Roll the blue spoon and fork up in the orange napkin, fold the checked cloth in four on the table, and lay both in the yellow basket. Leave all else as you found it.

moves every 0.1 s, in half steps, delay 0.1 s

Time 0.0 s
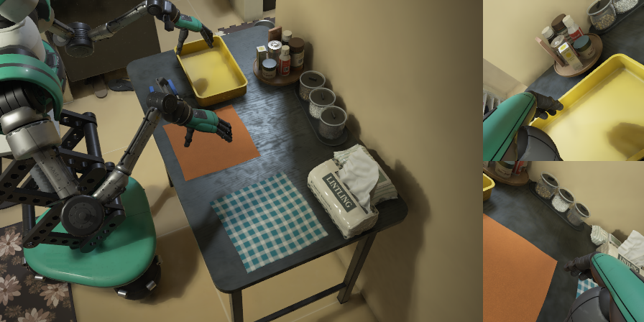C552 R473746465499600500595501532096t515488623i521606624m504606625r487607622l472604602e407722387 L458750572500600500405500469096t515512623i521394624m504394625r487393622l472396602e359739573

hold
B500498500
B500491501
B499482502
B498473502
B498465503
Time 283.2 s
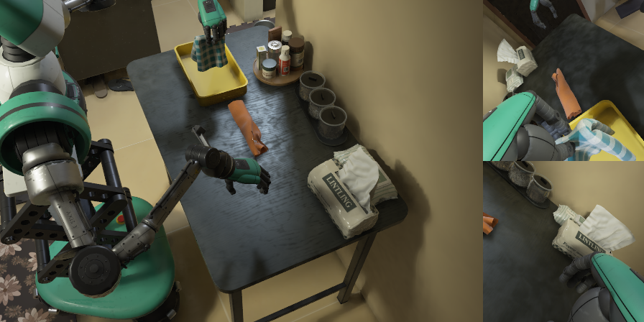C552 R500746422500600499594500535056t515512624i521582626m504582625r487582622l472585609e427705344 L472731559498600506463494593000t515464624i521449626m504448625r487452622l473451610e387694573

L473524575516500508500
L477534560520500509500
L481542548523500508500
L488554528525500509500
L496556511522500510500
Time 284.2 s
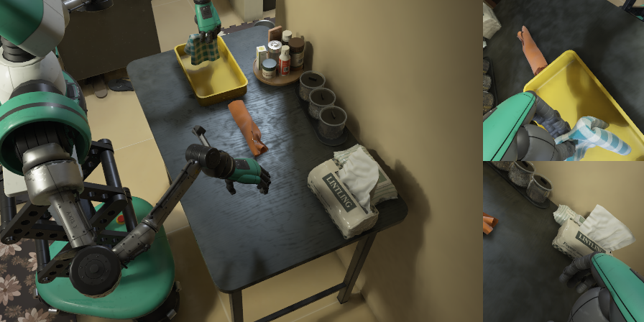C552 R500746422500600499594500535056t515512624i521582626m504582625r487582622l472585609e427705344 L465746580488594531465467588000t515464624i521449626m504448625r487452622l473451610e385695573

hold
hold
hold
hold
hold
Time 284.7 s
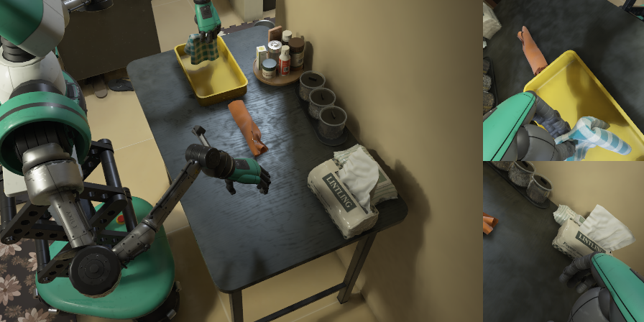C552 R500746422500600499594500535056t515512624i521582626m504582625r487582622l472585609e427705344 L465746580488594531465467588000t515464624i521449626m504448625r487452622l473451610e385695573

hold
hold
hold
hold
hold
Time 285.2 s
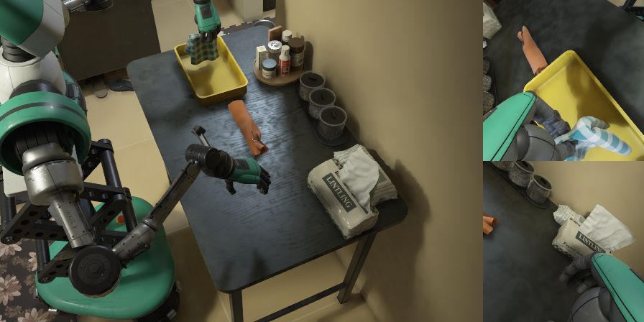C552 R500746422500600499594500535056t515512624i521582626m504582625r487582622l472585609e427705344 L465746580488594531465467588000t515464624i521449626m504448625r487452622l473451610e385695573

hold
hold
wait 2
L498518493509500503500e500498500
L497538484521500507500e503502499
L503546473526500509500
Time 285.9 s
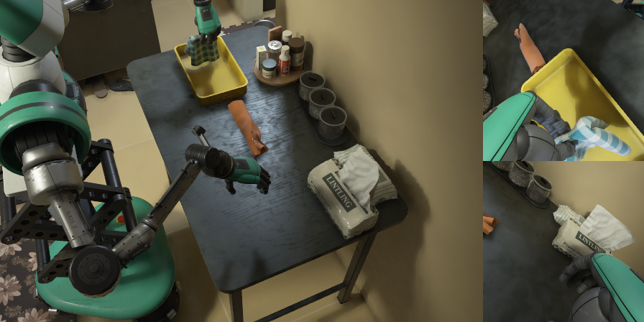C552 R500746422500600499594500535056t515512624i521582626m504582625r487582622l472585609e427705344 L465748579486593535466463586000t515464624i521449626m504448625r487452622l473451610e385695573

L509546467526500511500
L514542467524500511500
L514540467523500508500
L514538467521500507500
L514538467521500507500
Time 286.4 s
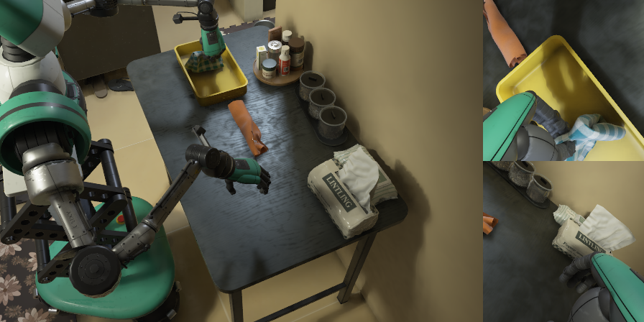C552 R500746422500600499594500535056t515512624i521582626m504582625r487582622l472585609e427705344 L467760572479582554470442576000t515464624i521449626m504448625r487452622l473451610e390698570

L513534470515500505500
L509530474509500503500
L508530477506500502500
L507528479504500501500
L505518487
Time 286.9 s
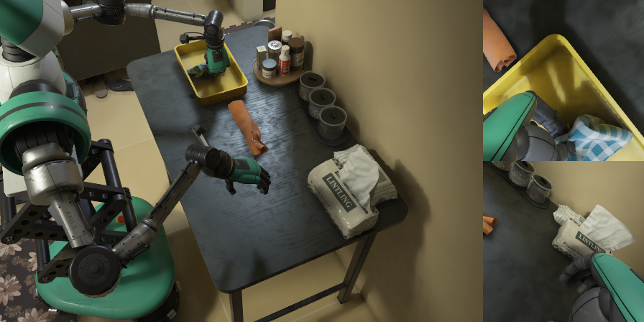C552 R500746422500600499594500535056t515512624i521582626m504582625r487582622l472585609e427705344 L469768565475575562472433569000t515464624i521449626m504448625r487452622l473451610e397702564

L502506494
hold
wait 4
L499498502
hold
hold
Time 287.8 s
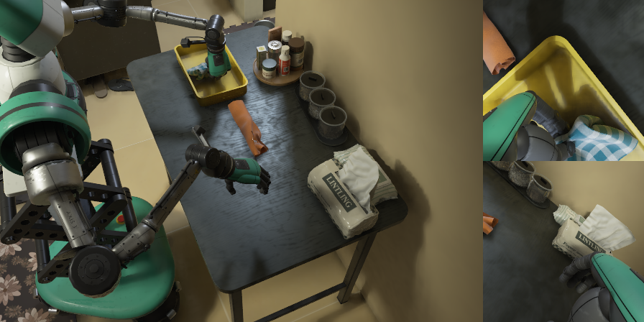C552 R500746422500600499594500535056t515512624i521582626m504582625r487582622l472585609e427705344 L470770564476574562473433569000t515464624i521449626m504448625r487452622l473451610e398703563

hold
L504502495502500501500
L507506487
L508508484502500501500
L507506486502500501500
L506504489
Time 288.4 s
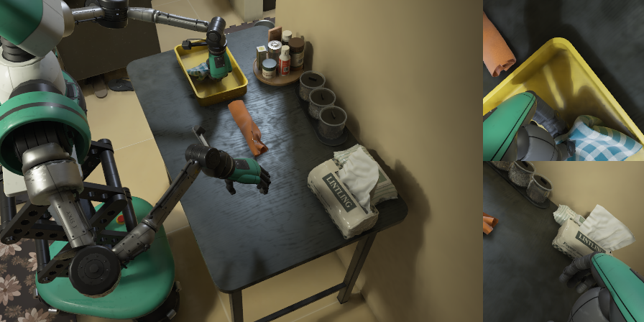C552 R500746422500600499594500535056t515512624i521582626m504582625r487582622l472585609e427705344 L471771563475574563473432568000t515464624i521449626m504448625r487452622l473451610e399703562

hold
hold
hold
L500498500t501486495i499508497m500502499r499497501l498497501
L501496498t500504500i500489502m500485502r499483503l494484503
Lt500525501i500471502m500471502r498466502l497469502
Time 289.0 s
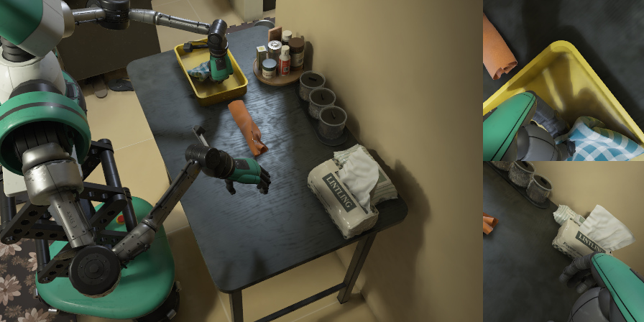C552 R500746422500600499594500535056t515512624i521582626m504582625r487582622l472585609e427705344 L472771561475573563473432568001t515464624i521449626m504448625r487451622l472449610e400704561

L501496498t500533500i500460500m500468500r500462499l501463498
L501496498t500529500i500471498r501474498
L501496496m500486498r502488498
Li500492498r501495499l502494498
L501498496i500493499l501497499
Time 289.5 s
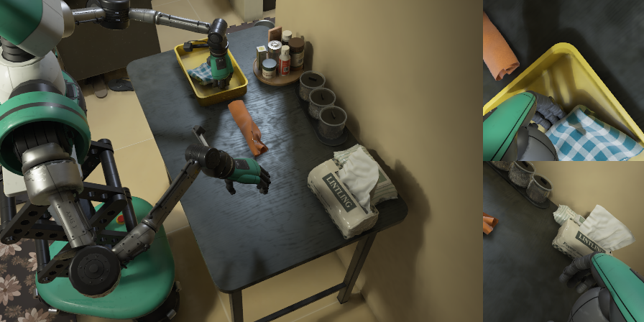C552 R500746422500600499594500535056t515512624i521582626m504582625r487582622l472585609e427705344 L472770561475573563473432568067t515496625i521414626m504413626r487411622l471410609e400703561

L502496494i500493499
L503494491498500499500i500493499m500497500
L505490485496500499500m500499500
L507484481492500497500
L505476485487500495500i500501501m500501500
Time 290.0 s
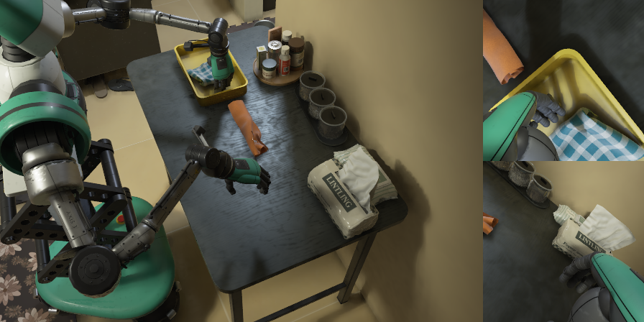C552 R500746422500600499594500535056t515512624i521582626m504582625r487582622l472585609e427705344 L473768558476575562473433569074t515497625i521406624m504409625r487409622l472408608e401703560

L503470491480500491500i500503501
L501464498472500488500i500504501
L497458503467500486500
L497454509465500485500e467486529
L495452513465500485500
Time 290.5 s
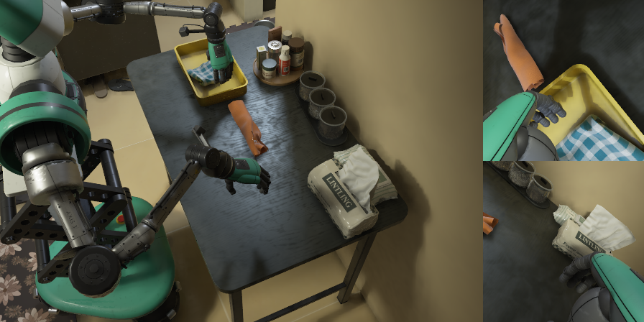C552 R500746422500600499594500535056t515512624i521582626m504582625r487582622l472585609e427705344 L474761556482587546468450581073t515497625i521409626m504410625r487409622l472408608e396702564

L495450515464500487500
L493454514466500488500
L494470511479500493500
L496490505492500497500
L500500500
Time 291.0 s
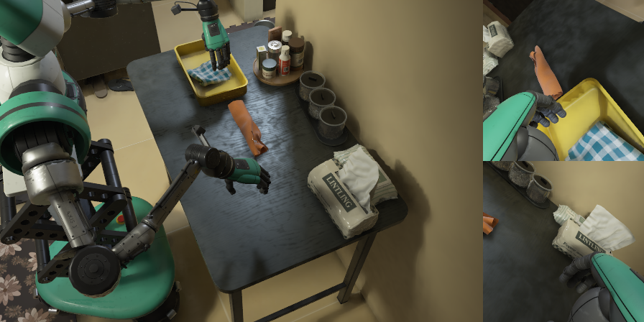C552 R500746422500600499594500535056t515512624i521582626m504582625r487582622l472585609e427705344 L473750558492598520464479591072t515497625i521410626m504410625r487409622l472408608e389700570

hold
L501500496500496500500
L508500484499484497500
L516500472499470496500
L522500463498462495500
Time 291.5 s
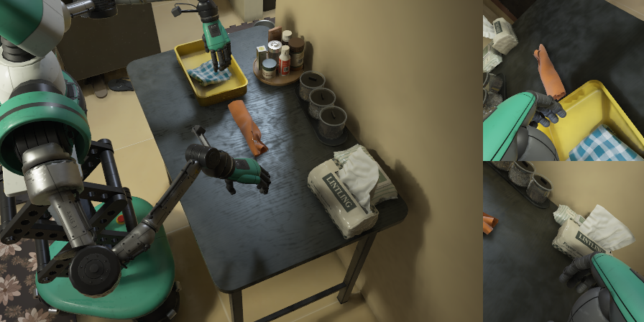C552 R500746422500600499594500535056t515512624i521582626m504582625r487582622l472585609e427705344 L474750556492598519457480588072t515497625i521410626m504410625r487409622l472408608e388700570

L522500461498460495500
L520500460498462495500
L520500460498462495500
L520500460498460495500
L520500460498460495500
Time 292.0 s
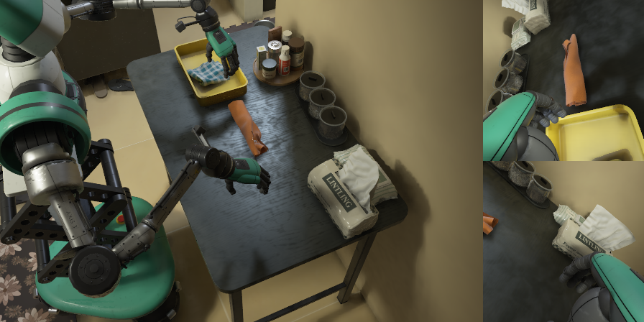C552 R500746422500600499594500535056t515512624i521582626m504582625r487582622l472585609e427705344 L479750545490599513429483568072t515497625i521410626m504410625r487409622l472408608e387703570

L520500460498462495500
L522500461498462495500
L522500461498460493500
L520500460498460493500e511502493
L520500460498462495500
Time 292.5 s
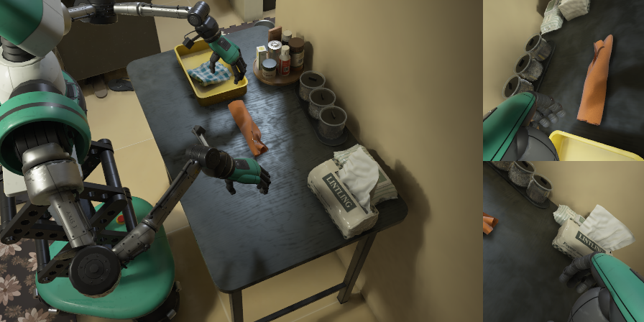C552 R500746422500600499594500535056t515512624i521582626m504582625r487582622l472585609e427705344 L485751535491599508409488539072t515497625i521410626m504410625r487409622l472408608e389705568

L520500462498462495500
L520500460498460495500
L520500462499460496500
L520500460499462496500
L520500460498462495500
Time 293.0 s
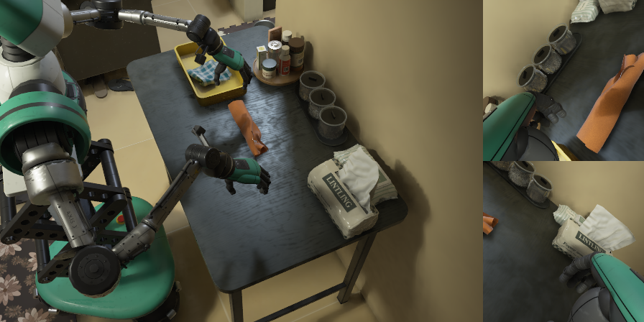C552 R500746422500600499594500535056t515512624i521582626m504582625r487582622l472585609e427705344 L490751525492600503400492506072t515497625i521410626m504410625r487409622l472408608e394707564

L520500460498460495500
L520502462498460495500
L520508462498464495500
L520516460499470496500
L521532459501480496500
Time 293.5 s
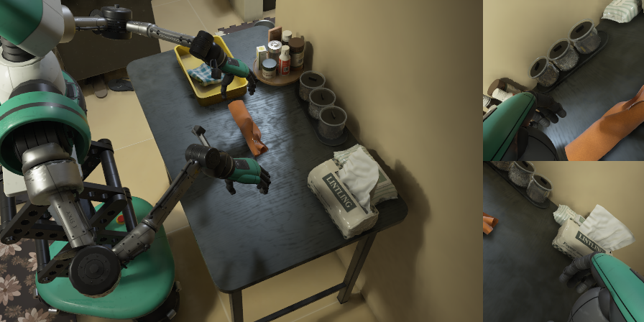C552 R500746422500600499594500535056t515512624i521582626m504582625r487582622l472585609e427705344 L495752516496600499403496475072t515497625i521410626m504410625r487409622l472408608e401710555

L521544459501492496500
L522552461501500496500
L521550465502502494500e515512469
L512532477501500496500
L503512491
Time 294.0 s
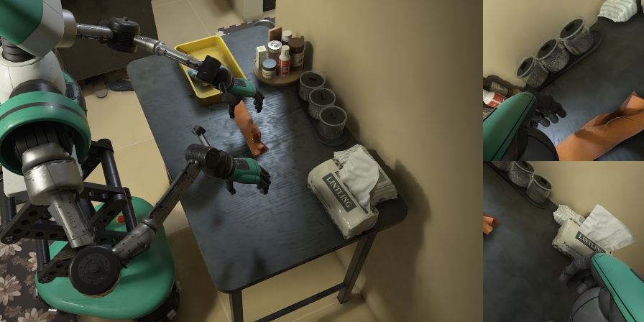C552 R500746422500600499594500535056t515512624i521582626m504582625r487582622l472585609e427705344 L501764505499600500405500467072t515497625i521410626m504410625r487409622l472408608e407715546

hold
hold
L499520504
L498540506
L498546506
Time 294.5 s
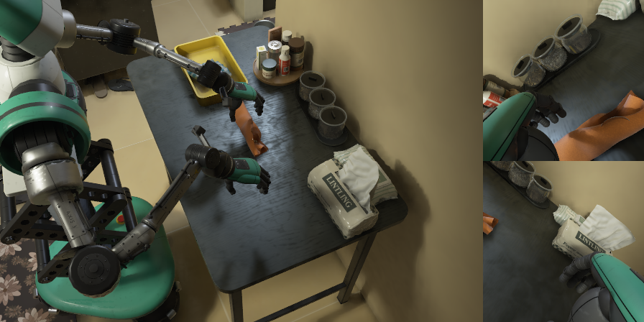C552 R500746422500600499594500535056t515512624i521582626m504582625r487582622l472585609e427705344 L501767505500600500406500467072t515497625i521410626m504410625r487409622l472408608e407716544

L501536504501500498500
L500534500
L500530500
L498518499
hold
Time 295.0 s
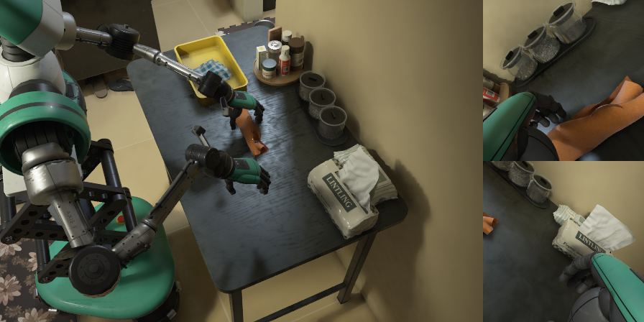C552 R500746422500600499594500535056t515512624i521582626m504582625r487582622l472585609e427705344 L501776505500600500406500467072t515497625i521410626m504410625r487409622l472408608e406719543

hold
hold
hold
Lt500497500i500503500m500504500r500503500l500504501
Lt500496500i500504500m500505500r500504500l500505501
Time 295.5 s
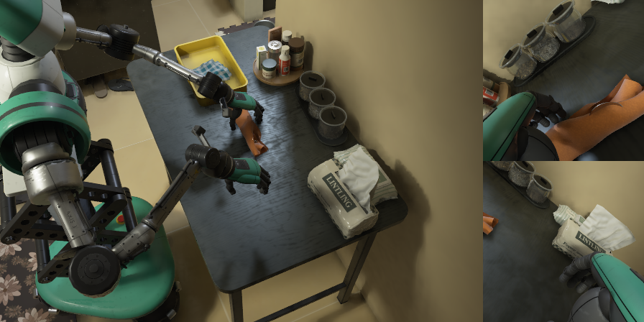C552 R500746422500600499594500535056t515512624i521582626m504582625r487582622l472585609e427705344 L501777505500600500406500467072t515497625i521410626m504410625r487409622l472408608e405719543

Lt500496500i500504500m500505500r500504500
Lt500496500i500504500m500505500r500504500l500505500
Lt500496500i500504500m500505500r500505500l500505500
Lt500496500i500504500m500505500l500505500
Lt500496500i500505500m500505500r500505500l500505500
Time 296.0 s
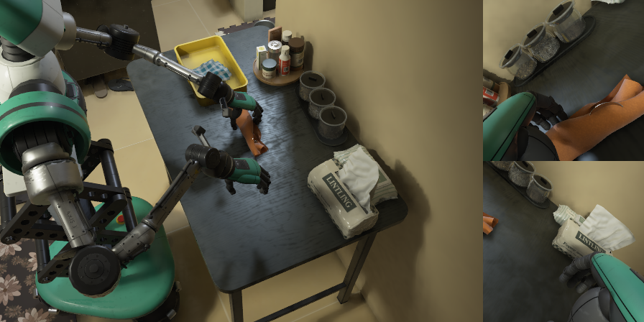C552 R500746422500600499594500535056t515512624i521582626m504582625r487582622l472585609e427705344 L501777505500600500406500467059t515491625i521416626m504418625r487416622l472417609e405719543

Lt500496500i500505500m500505500r500505500l500505500
Lt500496500i500505500m500505500r500505500l500505500
Lt500496500i500505500m500505500r500505500l500505500
Lt500496500i500505500m500505500r500505500l500505500
Lt500496500i500505500m500505500r500505500l500505500
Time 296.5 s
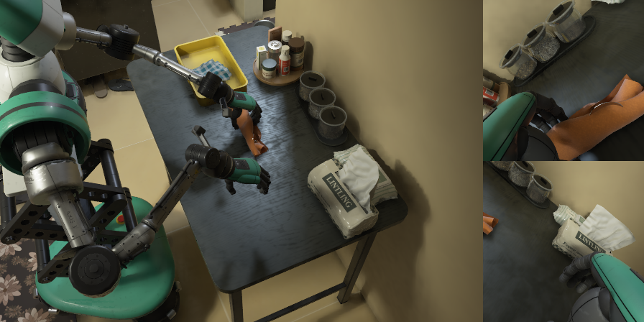C552 R500746422500600499594500535056t515512624i521582626m504582625r487582622l472585609e427705344 L501777505500600500406500467046t515485625i521423626m504426625r487423622l472424609e405719543

Lt500495500i500506500m500505500r500506500l500505500
Lt500495500i500506500m500505500r500506500l500505500
Lt500495500i500506500m500505500r500506500l500505500
Lt500495500i500506500m500505500r500506500l500505500
Lt500495500i500506500m500505500r500506500l500505500
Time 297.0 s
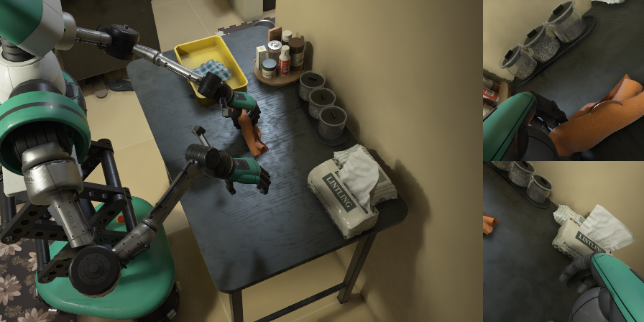C552 R500746422500600499594500535056t515512624i521582626m504582625r487582622l472585609e427705344 L501777505500600500406500467031t515479625i521432626m504433625r487431622l472432609e405719543

Lt500494500i500506500m500505500r500506500l500505500
Lt500494500i500506500m500505500r500506500l500505500
Lt500494500i500506500m500505500r500506499l500505500
Lt500494500i500507500m500505500r500506499l500505500
Lt499492499i500508499m500505500r500506499l500505500
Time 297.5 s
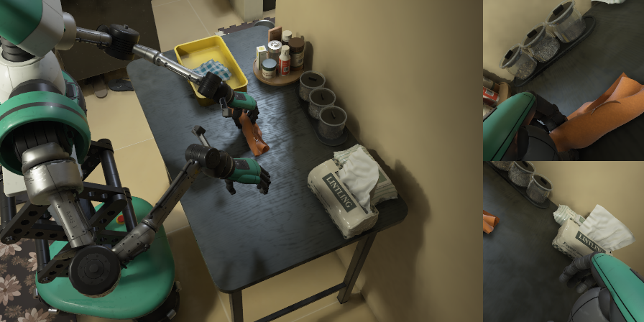C552 R500746422500600499594500535056t515512624i521582626m504582625r487582622l472585609e427705344 L501777505500600500406500467019t515474625i521439626m504441626r487440622l472440609e405719543

Lt500496499i500509499m500506500r500505500l500506500
Li500504499m500506500r500505500l501506500
Lm500506500r500505500l501506500
Lm500507499r500506500l501506500
Lm500507499r500506500
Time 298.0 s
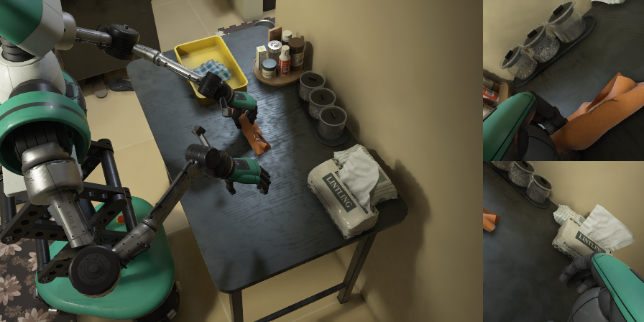C552 R500746422500600499594500535056t515512624i521582626m504582625r487582622l472585609e427705344 L501776505500600500406501467017t516476625i521443626m504446626r487446622l472447610e405719543

Lt500488498i499506498m500503498r501506499
Lt500480496i499510497m501504497
Lt500477494i499511496m501505496
Lt500483496i500509497m501504498
Li500508498
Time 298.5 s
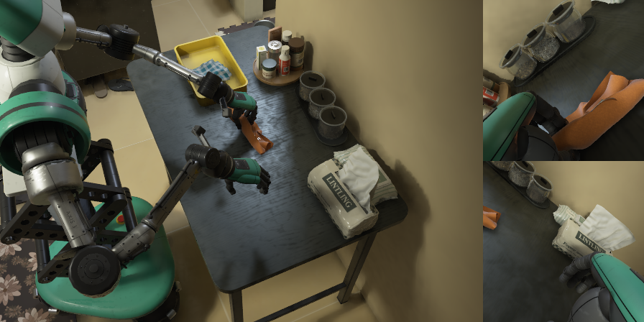C552 R500746422500600499594500535056t515512624i521582626m504582625r487582622l472585609e427705344 L501777505500600500406500467014t517476626i521444626m504448626r487451622l473451610e405719543

hold
hold
hold
Li499509497
hold
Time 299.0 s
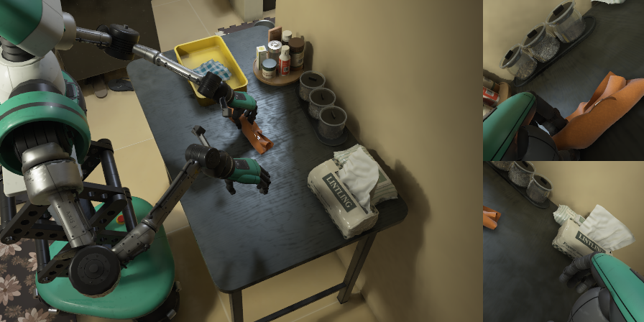C552 R500746422500600499594500535056t515512624i521582626m504582625r487582622l472585609e427705344 L501776505500600500406500467014t517475626i522444627m504449626r487451622l473451610e405719543

hold
Lt499483496
Lm500505498
Li499509497
Lt499482496
hold
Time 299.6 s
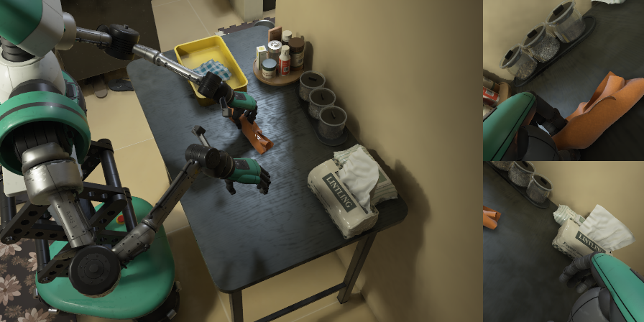C552 R500746422500600499594500535056t515512624i521582626m504582625r487582622l472585609e427705344 L501776505500600500406500467013t517475626i521445627m504449626r487451622l473451610e405719543

Lt499481496i499510497
hold
Lt499480495
Lt499478494i500512496m500506497
Lt499476493m500507497
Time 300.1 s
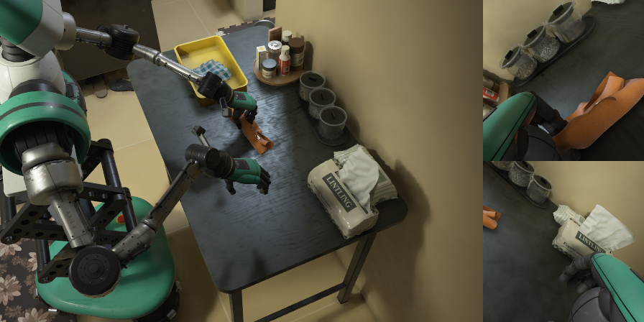C552 R500746422500600499594500535056t515512624i521582626m504582625r487582622l472585609e427705344 L501776505500600500406500467013t517475626i521445627m504449626r487451622l473451610e405719543

Lt500475493i499513495
Lt500474493i498514495m501508497
Lt500473492
Li499514495
Lt499472492m501508496
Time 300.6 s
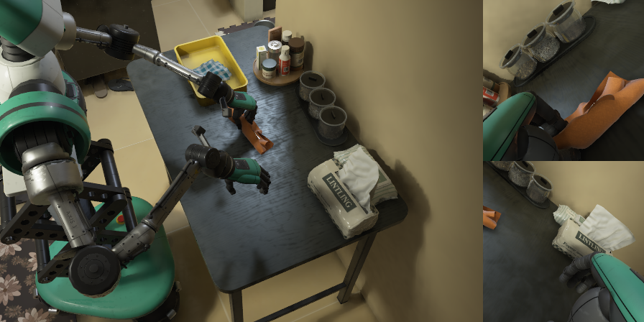C552 R500746422500600499594500535056t515512624i521582626m504582625r487582622l472585609e427705344 L501776505500600500406500467012t518475626i521446627m503450627r487451622l473451610e405719543

hold
Lt499475492r500503499
L500494500t498479494i498511496m502507497r500502499
L500490500
L502488501r501503499
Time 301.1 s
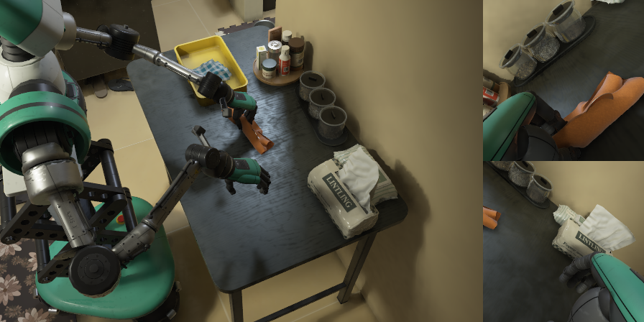C552 R500746422500600499594500535056t515512624i521582626m504582625r487582622l472585609e427705344 L501776505500600500406500467010t518473626i522446627m503450627r487451622l473451610e405719543

L500486500
L500482500
L500478500
L500474500
L500470500
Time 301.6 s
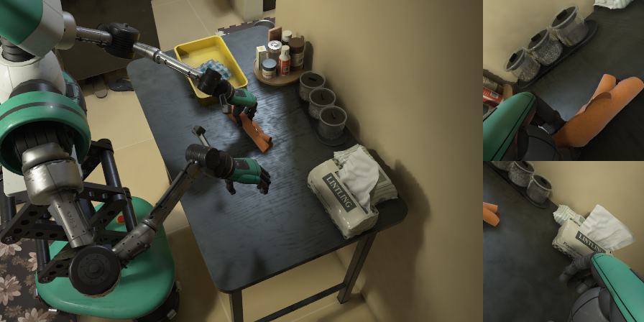C552 R500746422500600499594500535056t515512624i521582626m504582625r487582622l472585609e427705344 L501773505500600500406501467010t518473626i521446627m504450627r487451622l473451610e406718543

L500462500e507484511
L498456499e506482513
L498452499e507482511
L500454500
L500472500
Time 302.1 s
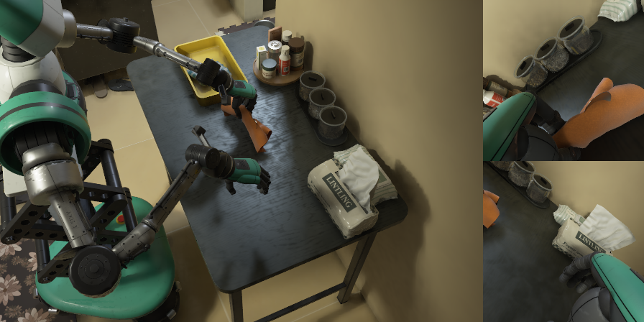C552 R500746422500600499594500535056t515512624i521582626m504582625r487582622l472585609e427705344 L501763505501600501406501467010t518473626i521446627m504450627r487451622l473451610e407715546

hold
L500498500
hold
hold
hold
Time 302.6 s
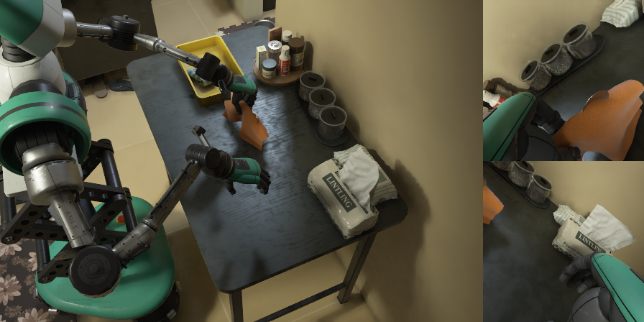C552 R500746422500600499594500535056t515512624i521582626m504582625r487582622l472585609e427705344 L501759505500600500406500467010t518473626i521446627m504450627r487452622l473451610e407714546

hold
hold
hold
hold
hold
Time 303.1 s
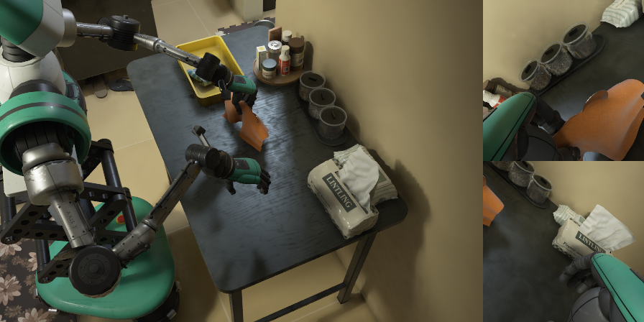C552 R500746422500600499594500535056t515512624i521582626m504582625r487582622l472585609e427705344 L501759505500600500406500467010t518473626i521446627m504450627r487452622l473451610e407714546

hold
hold
hold
hold
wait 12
L497470503501500496500
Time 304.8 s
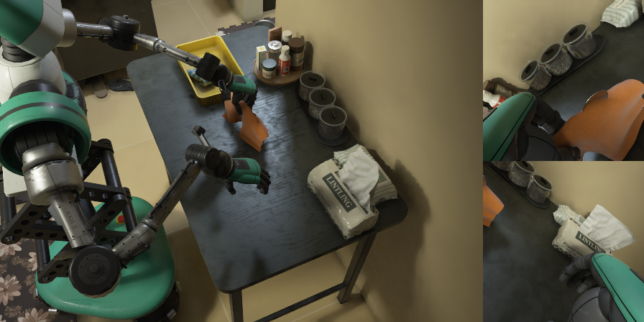C552 R500746422500600499594500535056t515512624i521582626m504582625r487582622l472585609e427705344 L501759505500600500406500467010t518473626i521446627m504450627r488452622l473451610e407714546

L496438505502500494500
L495422507503500492500t498478494i499512496
L494426511503500492500t498479494
L489430526503500492500t498478494
L480440546503500492500t498479494e477476543
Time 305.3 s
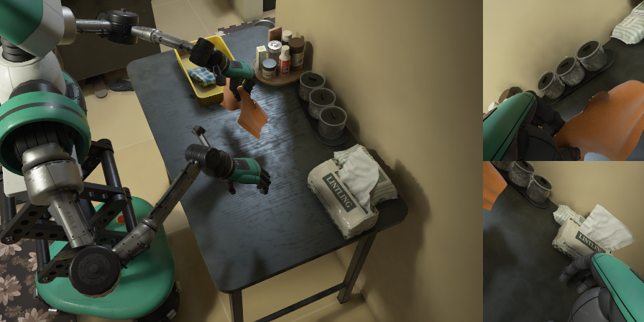C552 R500746422500600499594500535056t515512624i521582626m504582625r487582622l472585609e427705344 L500744507506600502406507467010t518473626i522447626m504450627r487452622l473451610e407710550

L470462572502500494500t498477494
L464484591501500496500t499475493i498512495m500508496
L459496598501502498500t499473492i498513495r500503498
L459496598503502497500t498478494i498511496m501507496r500502499
L459498598503500497500e425482550
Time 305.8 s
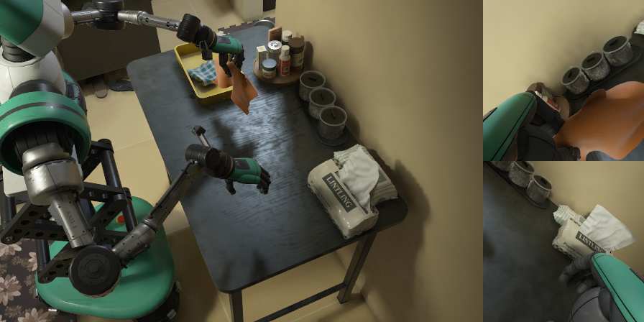C552 R500746422500600499594500535056t515512624i521582626m504582625r487582622l472585609e427705344 L492737528511599504406512468009t518473626i522447627m503450627r487453622l473451610e395707563

L461498599501500496500e425476546
L461496599501500496500r501502499
L459498598
L459498598501500498500
L462498597501500496500
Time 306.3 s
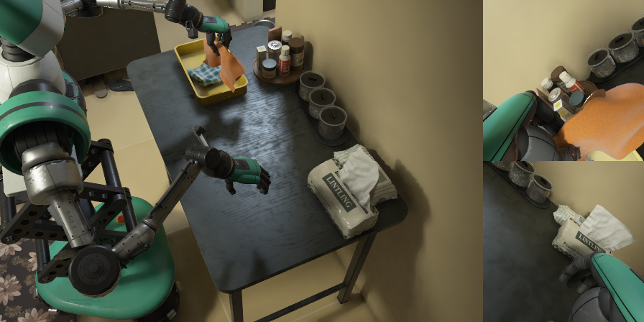C552 R500746422500600499594500535056t515512624i521582626m504582625r487582622l472585609e427705344 L482737554514599505406515468009t518473626i521447626m504450627r488452622l473451610e376702574

L466508590503500497500
L473520577504500495500t498478494
L484534558502500494500
L494542542502500494500
L499530521
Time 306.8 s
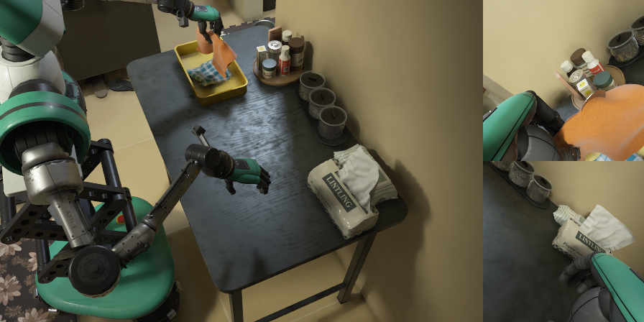C552 R500746422500600499594500535056t515512624i521582626m504582625r487582622l472585609e427705344 L476742573518598507407519468009t518473626i521447626m504450627r488452622l473451610e361697578

Lr500501499
L500500500
hold
hold
hold
